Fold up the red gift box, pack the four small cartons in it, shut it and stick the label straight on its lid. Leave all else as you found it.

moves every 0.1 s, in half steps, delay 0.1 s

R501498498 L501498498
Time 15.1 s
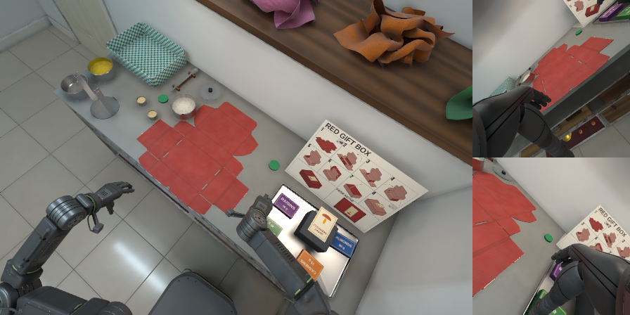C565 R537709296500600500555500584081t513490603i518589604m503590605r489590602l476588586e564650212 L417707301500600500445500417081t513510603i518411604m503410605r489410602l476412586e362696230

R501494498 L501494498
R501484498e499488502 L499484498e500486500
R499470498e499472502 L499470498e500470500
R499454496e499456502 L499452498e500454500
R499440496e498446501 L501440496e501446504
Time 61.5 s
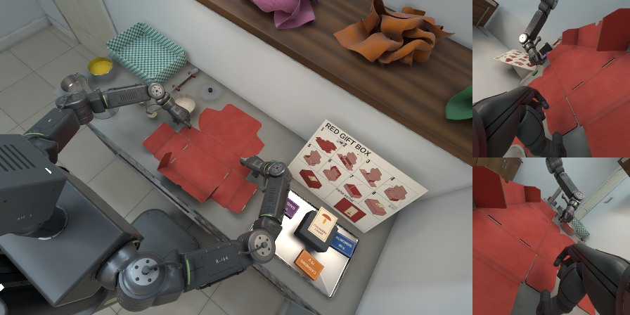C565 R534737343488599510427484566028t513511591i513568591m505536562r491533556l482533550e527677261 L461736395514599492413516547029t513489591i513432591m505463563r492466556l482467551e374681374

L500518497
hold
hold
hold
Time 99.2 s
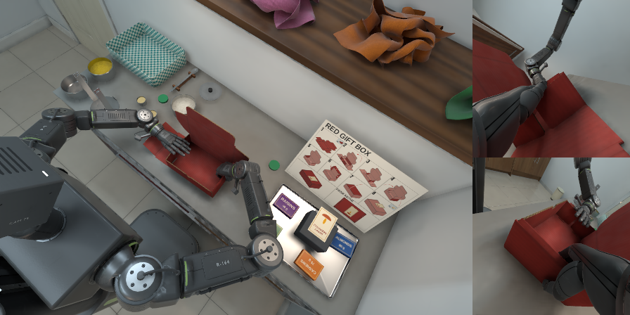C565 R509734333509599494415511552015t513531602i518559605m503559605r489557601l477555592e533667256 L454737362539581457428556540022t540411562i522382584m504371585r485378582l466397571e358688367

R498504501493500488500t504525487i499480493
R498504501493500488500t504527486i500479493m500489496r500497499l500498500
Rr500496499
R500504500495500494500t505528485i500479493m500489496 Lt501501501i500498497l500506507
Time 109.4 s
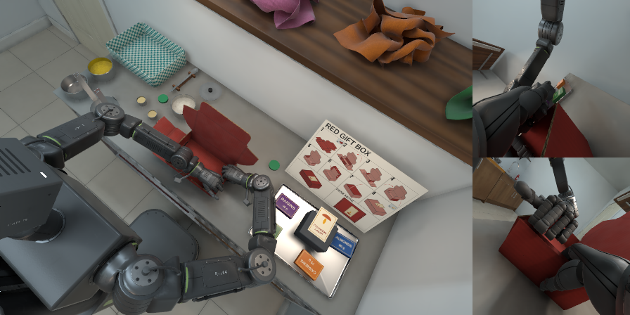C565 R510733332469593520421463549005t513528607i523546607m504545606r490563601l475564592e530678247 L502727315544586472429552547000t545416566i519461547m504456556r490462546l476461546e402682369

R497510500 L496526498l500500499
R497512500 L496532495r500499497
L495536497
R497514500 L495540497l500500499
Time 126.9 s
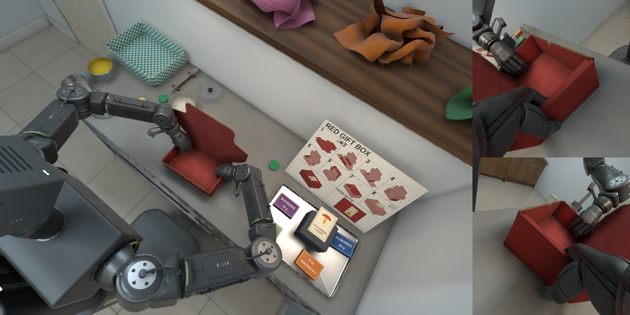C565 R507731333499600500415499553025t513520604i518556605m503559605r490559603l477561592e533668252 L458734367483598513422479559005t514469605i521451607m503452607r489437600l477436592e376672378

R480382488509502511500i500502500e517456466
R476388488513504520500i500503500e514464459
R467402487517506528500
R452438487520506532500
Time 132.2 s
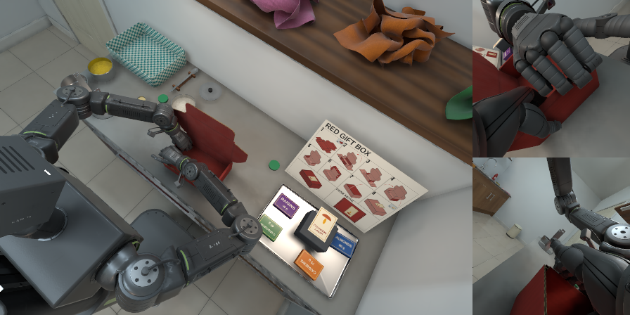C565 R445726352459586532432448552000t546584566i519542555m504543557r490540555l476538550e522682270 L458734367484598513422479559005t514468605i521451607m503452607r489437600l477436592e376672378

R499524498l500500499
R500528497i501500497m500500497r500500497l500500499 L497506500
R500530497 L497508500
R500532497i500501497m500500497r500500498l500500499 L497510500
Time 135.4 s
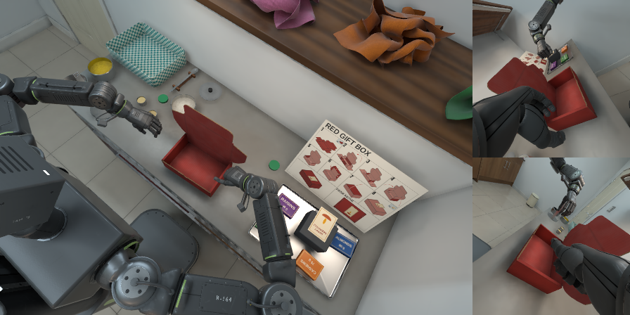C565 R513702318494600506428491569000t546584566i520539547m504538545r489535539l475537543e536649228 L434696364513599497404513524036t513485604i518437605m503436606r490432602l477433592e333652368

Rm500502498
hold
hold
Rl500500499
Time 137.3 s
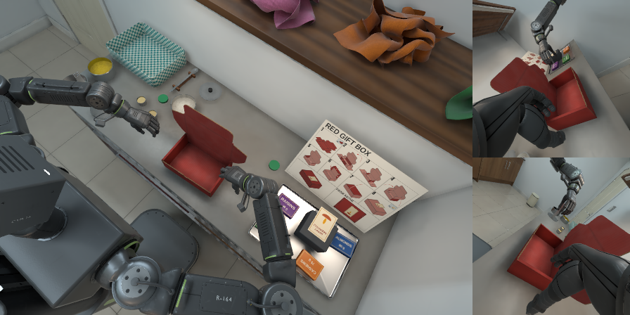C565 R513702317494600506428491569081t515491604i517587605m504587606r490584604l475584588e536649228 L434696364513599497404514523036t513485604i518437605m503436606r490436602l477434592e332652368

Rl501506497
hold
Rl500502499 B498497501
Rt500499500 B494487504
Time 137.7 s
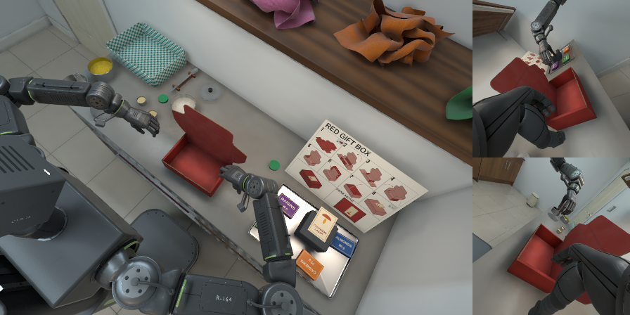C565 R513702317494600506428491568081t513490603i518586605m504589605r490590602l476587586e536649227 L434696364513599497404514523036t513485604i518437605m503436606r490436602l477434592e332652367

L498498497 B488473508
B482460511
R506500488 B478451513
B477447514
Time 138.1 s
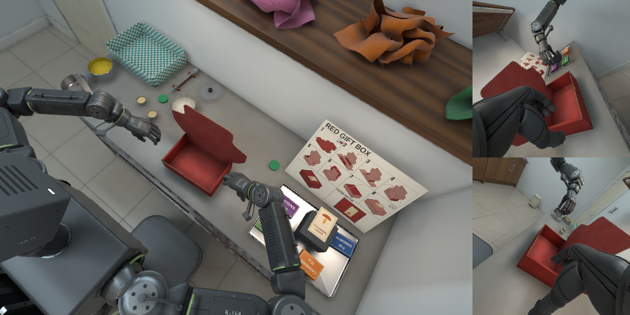C565 R520702303494600506425491566081t513489603i518586605m504589605r490590602l476588586e545649216 L439696347513599497403514520036t513485604i518437605m503436606r490436602l477434592e337652351

B477448514
B480455512
B484465509
B490479506
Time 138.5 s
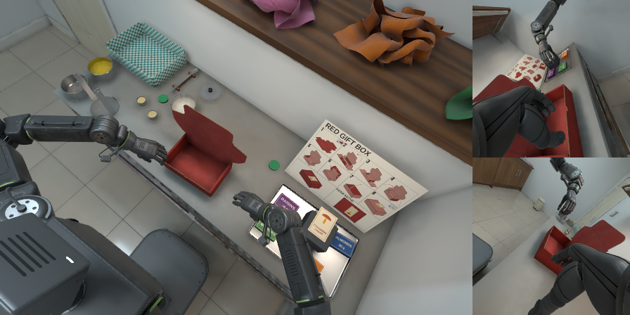C565 R528702290493600506423491564081t513489603i518586605m504589605r490590602l476588586e557649203 L446696331513599498402513517036t513485604i518437605m503436606r490436602l477434592e344652329

hold
hold
hold
hold
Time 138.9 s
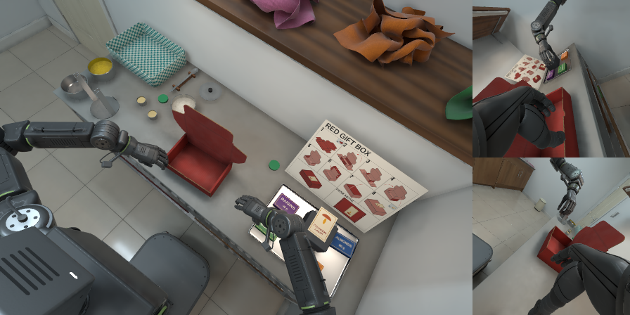C565 R528702290494600505423492563081t513489603i518586605m504589605r490590602l476588586e558649202 L445696331514599497402514516036t513485604i518437605m503436606r490436602l477434592e344652327

hold
hold
L501498497
hold
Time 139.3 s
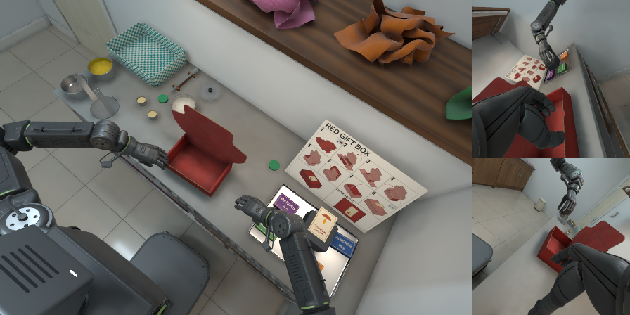C565 R528702289493600506423491563081t513489603i518586605m504589605r490590602l476588586e558649202 L446696330513599498402514517036t513485604i518437605m503436606r490436602l477434592e344652327

hold
hold
hold
R508500494500514500500t500503501i500501500m500497500r500497500l500498501 L486498519501486497500
R517502493498530501500 L473496542501470494500
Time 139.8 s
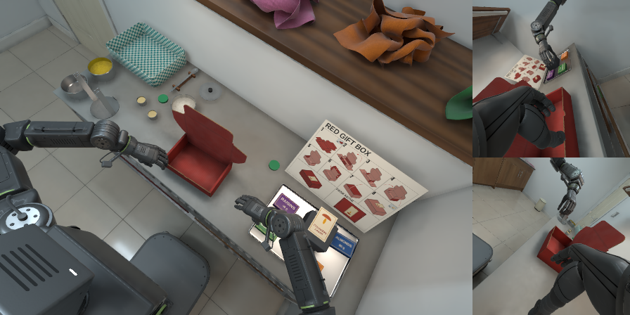C565 R528702289493600506423491563081t513489603i518586605m504589605r490590602l476588586e558649201 L446696330514599498402514516036t513485604i518437605m503436606r490436602l477434592e344652327

R523502492497542499500 L461494557503458493500
R523502492497546499500 L458494562503456493500
R525502490497546499500 L459494564503456493500
R525502490497546499500 L460494566503454493500
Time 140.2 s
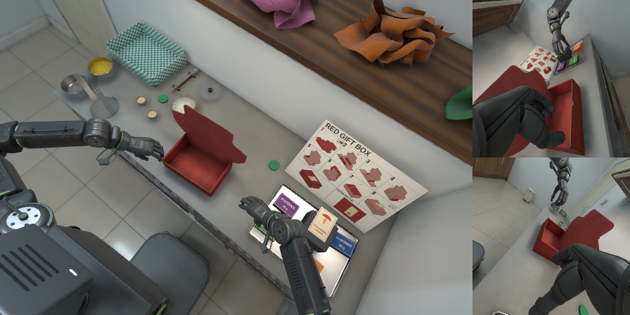C565 R532703288495600505440493579081t513492604i518586605m504587605r490587602l476586587e557648196 L440695340517599502402517494036t513485604i518437605m503436606r490436602l477434592e337648321

R526502492497546499500 L459494564502454492500
R526502492497546499500 L459494564502454492500
R525502490497546499500 L459494564503454493500
R525502490500546500500 L460494563503454493500
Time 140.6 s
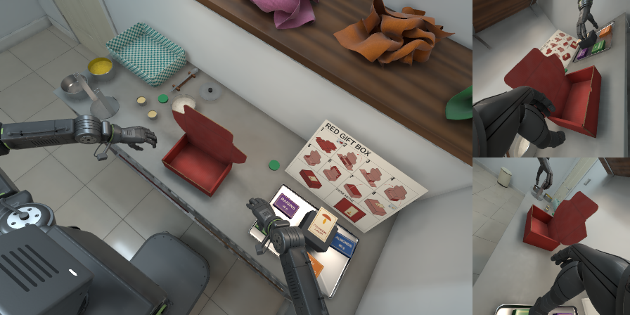C565 R536703287496600505463494593081t513492604i518586605m504587605r490587602l476586587e556647191 L434694351520598508407522469036t513485604i518437605m503436606r490436602l477434592e333645316

R525502490499546498500 L460494563503454493500
R526504492497546499500 L463494559503458493500
R526502492497546499500 L471496543502470496500
R526502492497546499500
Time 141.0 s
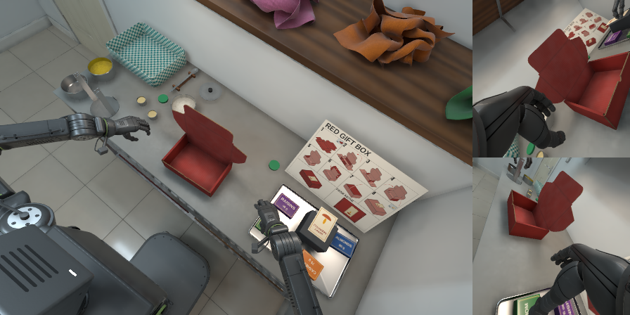C565 R541704286498600504489496599081t513492604i518586605m504587605r490587602l476586587e555647188 L427694362521597514419525447036t513485604i518437605m503436606r490436602l477434592e332643314

R525502490497546499500 L494498506502494499500
R527504489497546499500
R525504490497548499500
R525502490497548499500
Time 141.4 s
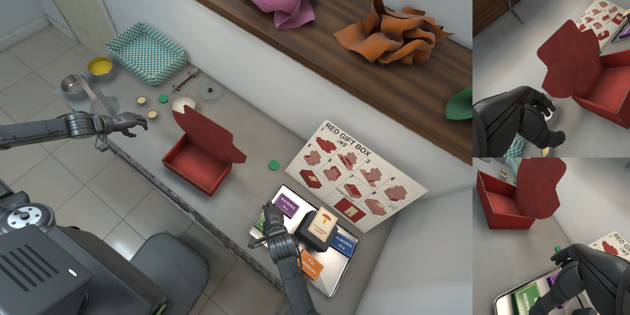C565 R545705284499600503515497599081t513492604i518586605m504587605r490587602l476586587e555648187 L426693364521597515422526443036t513485604i518437605m503436606r490436602l477434592e332643314

R526502492497546499500e503498505
R526502492497546499500e504496509
R526502492497546499500e505494511
R525506490497546499500
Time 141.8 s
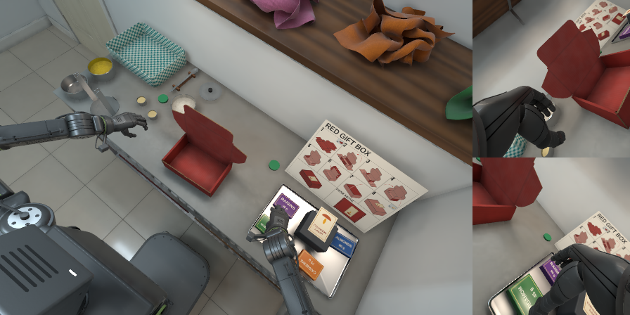C565 R550705283499600501542499591081t513492604i518586605m504587605r490587602l476586587e555648188 L426693364521597515422526443036t513485604i518437605m503436606r490436602l477434592e332643314

R522528493499540498500
R517550493499532498500
R511546495499520498500
hold
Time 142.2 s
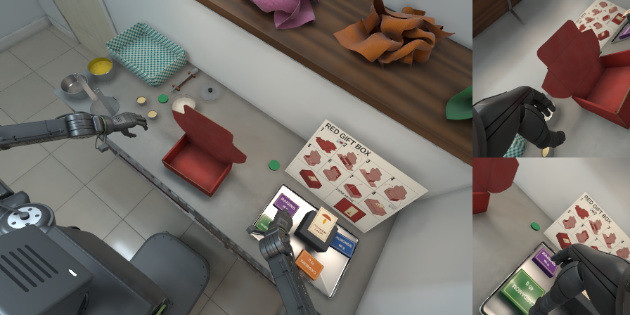C565 R554711282500600500562500579081t513492604i518586605m504587605r490587602l476586587e556649191 L426693364521597516422526443036t513485604i518437605m503436606r490436602l477434592e332643314

R501508497500504500500
hold
hold
hold
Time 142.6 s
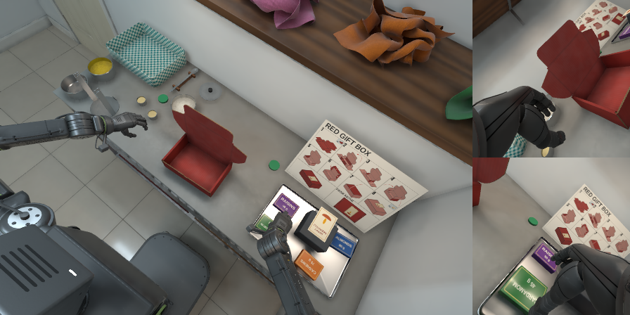C565 R554713282500600500563500578081t513492604i518586605m504587605r490587602l476586587e556650192 L426693364521597515422526443036t513485604i518437605m503436606r490436602l477434592e332643314

hold
hold
L502498499
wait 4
R500536500
R500572500
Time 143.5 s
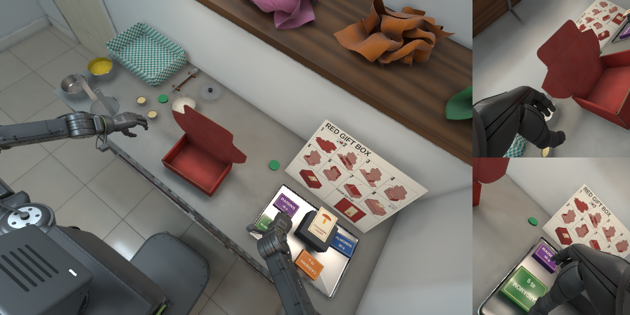C565 R554713282500600500563500578081t513492604i518586605m504587605r490587602l476586587e556650192 L426693364521597516422526443036t513485604i518437605m503436606r490436602l477434592e332643314

R500598500
R497598499
R497582499
R496562498
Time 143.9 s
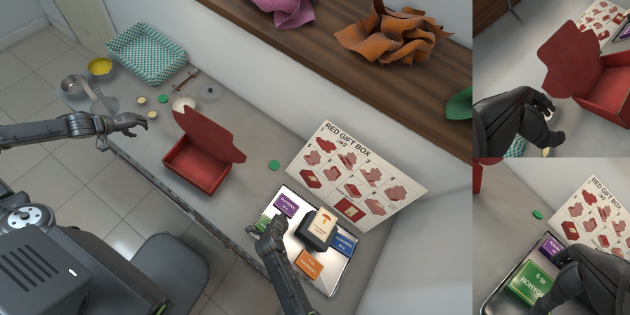C565 R554730283500600500563500578081t513492604i518586605m504587605r490587602l476586587e556656196 L427693364521597515422526443036t513485604i518437605m503436606r490436602l477434592e332643314

R498536497
hold
hold
hold
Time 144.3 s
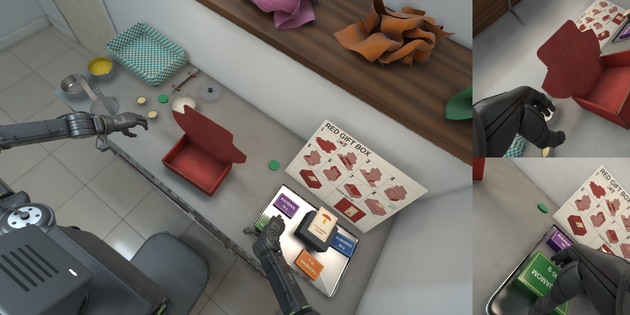C565 R554734282500600500563500578081t513492604i518586605m504587605r490587602l476586587e556657197 L426693364521597516422526443036t513485604i518437605m503436606r490436602l477434592e332643314

hold
Rt500506500i500496500m500495500r500496500l500499501
hold
Ri500496500m500495500r500496500
Rt500505500i500496500m500495500r500496500l501497501
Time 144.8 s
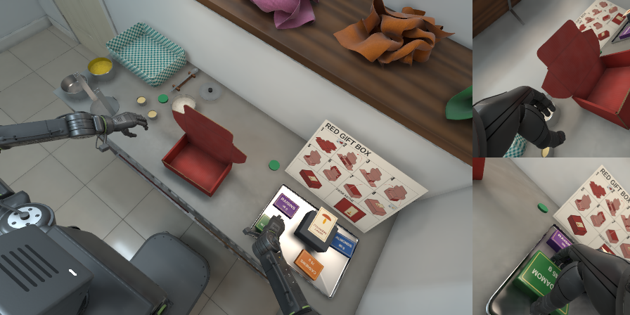C565 R554734282500600500563500578071t513498604i518582605m504582605r490582602l476585587e556657197 L426693364521597515422526443036t513485604i518437605m503436606r490436602l477434592e332643314

R500500500t500506500i500495500m500495500r500496500l501496502
Rt500506500m500495500r500496500l500497501
Rt500506500i500496500m500495500r500496500l500500501
Rt500501500i501500500m499500500r500495500l500496502
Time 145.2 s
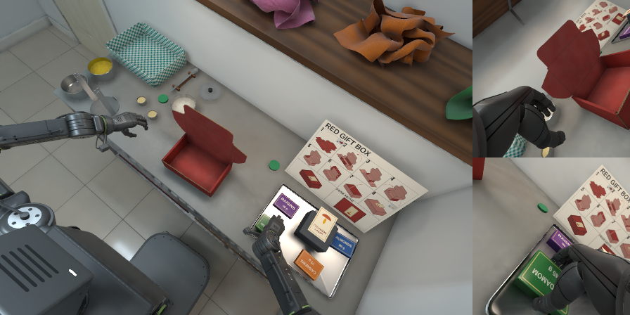C565 R554734283500600500563500578063t513502604i518578605m504577605r490578602l477581589e556658198 L426693364521597515422526443036t513485604i518437605m503436606r490436602l477434592e332643314

Rt500507500i500497500m500499500r500494500l500493502
Rt500513500i500494500m500497500
Rt500518500i499492501m500496500r500499500
Rm500496500
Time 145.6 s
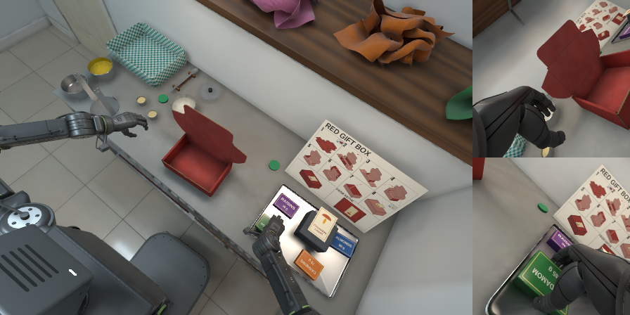C565 R554734283500600500563500578060t513504605i517577605m503577605r490576602l477574591e556658198 L426693364521597515422526443036t513485604i518437605m503436606r490436602l477434592e332643314

Rt500518499i500491500m500495500r500499500l500499500
Rt500516499m500494500
R501490497
R499474498t499516499
R499446498
R499416498
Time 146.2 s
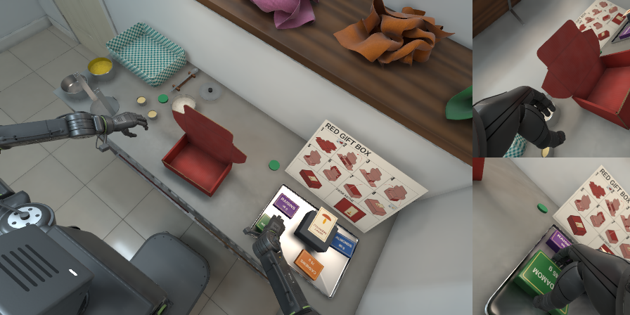C565 R554732282500600500563500578059t513505605i518577605m503577605r490577602l477573591e556656196 L427693364521597515422526443036t513485604i518437605m503436606r490436602l477434592e332643314

R499396498e500460478
R499384498
R499402498
R499438498
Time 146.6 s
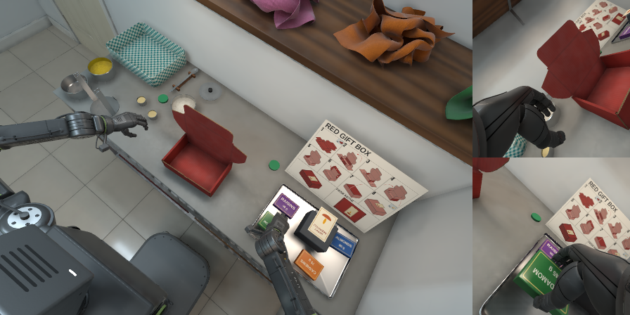C565 R554715282500600500563500578059t513505605i518577605m503577605r490577602l477573591e556650192 L426693364521597515422526443036t513485604i518437605m503436606r490436602l477434592e332643314

hold
hold
hold
hold
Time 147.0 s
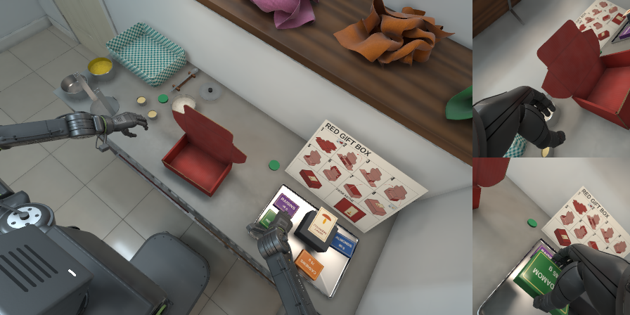C565 R554710282500600500563500578059t513505605i518577605m503577605r490577602l477573591e556649192 L426693364521597515422526443036t513485604i518437605m503436606r490436602l477434592e332643314

hold
R479482519500488500500
R459470540500476500500
R439470563500462500500
R429482574500456500500
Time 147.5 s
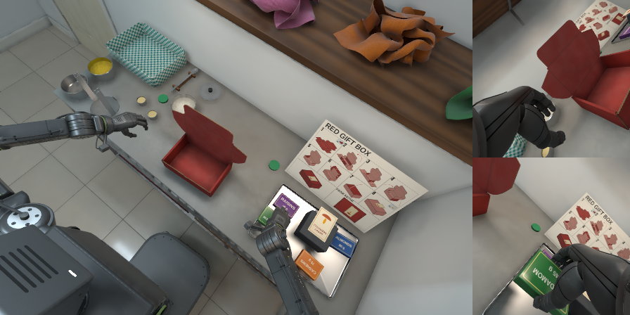C565 R549707288500600500554500584059t513505605i518577605m503577605r490577602l477573591e557649196 L426693364521597516422526443036t513485604i518437605m503436606r490436602l477434592e332643314

R424492580500452500500e510500580
R421496580500452500500e508494584
R420498578500450500500
R420498578503450501500
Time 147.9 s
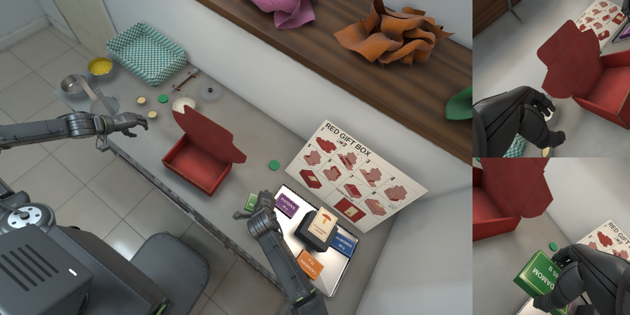C565 R536706301500600499529501596059t513505605i518577605m503577605r490577602l477573591e558648210 L426693364521597515422526443036t513485604i518437605m503436606r490436602l477434592e332643314

R420498578503450501500
R419498576503452501500
R418498575500452500500
R415500571500452500500e479494594
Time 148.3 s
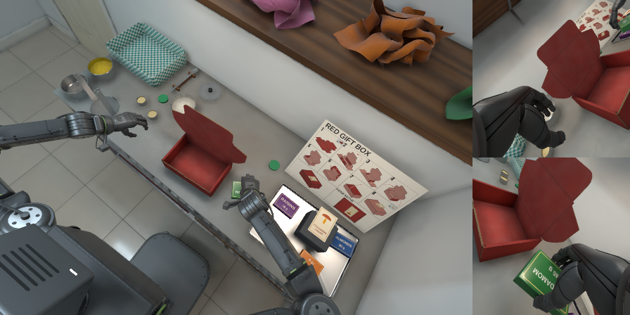C565 R523706315500600500501500600059t513505605i518577605m503577605r490577602l477573591e557649225 L426693364521597516422526443036t513485604i518437605m503436606r490436602l477434592e332643314

R413500568500450500500
R411500565501452502500
R408500564503452501500
R407500563503452501500
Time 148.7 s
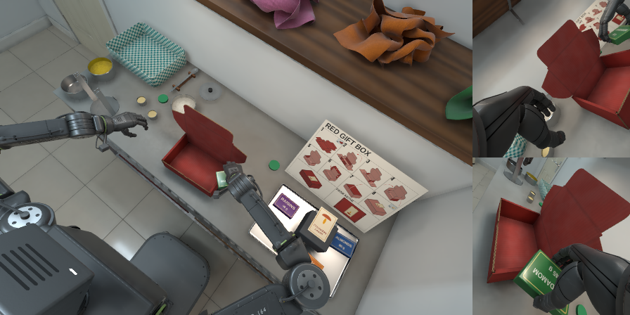C565 R508706326500600499472501596059t513505605i518577605m503577605r490577602l477573591e552648241 L426693364521597515422526443036t513485604i518437605m503436606r490436602l477434592e332643314

R407500563503450501500
R409500561501450502500
R409500561501450502500
R409500561501452502500e433514583
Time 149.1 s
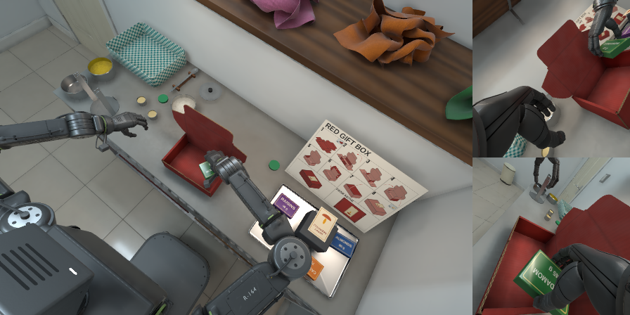C565 R492707337500600499446501584059t513505605i518577605m503577605r490577602l477573591e543651255 L426693364521597515422526443036t513485604i518437605m503436606r490436602l477434592e332643314

R409500561502452499500
R409502561502452499500
R412516559503454501500
R421538551501458502500
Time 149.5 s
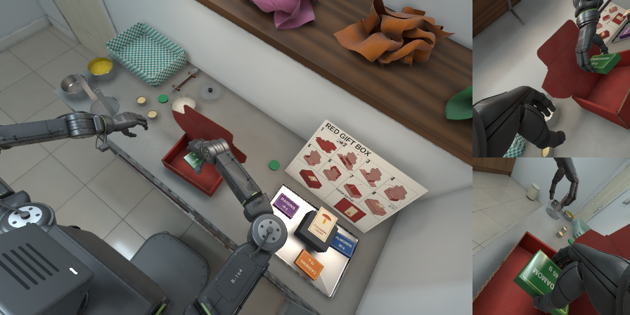C565 R475709350500600499423501563059t513505605i518577605m503577605r490577602l477573591e530654269 L426693364521597515422526443036t513485604i518437605m503436606r490436602l477434592e332643314

R446568534503470501500
R471592517
R491608504e458560506
R499608498e464556500
